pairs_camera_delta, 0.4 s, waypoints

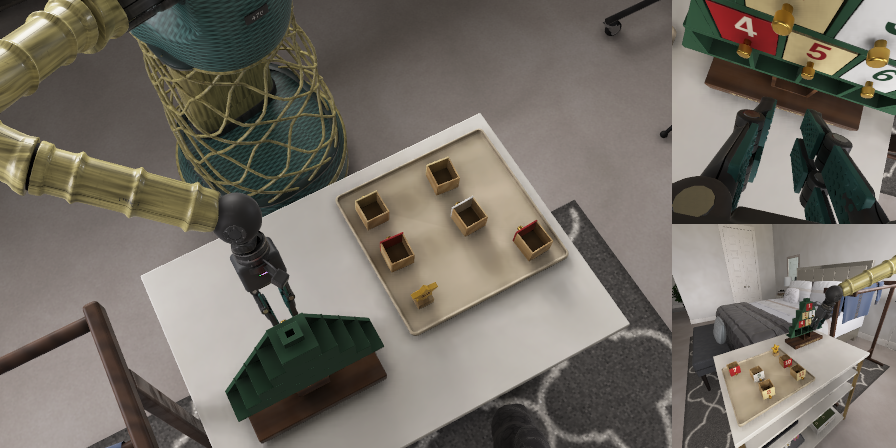R -107 156 1392, 26 72 65, -88 45 -14, 27. Base. Camera 1491, -6 -41 -91

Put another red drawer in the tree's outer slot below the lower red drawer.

position x=+134 y=-52 z=+34 rotation rx=-0.1 ry=-0.6 rz=-0.7 grip=+39 | base forward=+0 left=+0 turn_left=-0.1
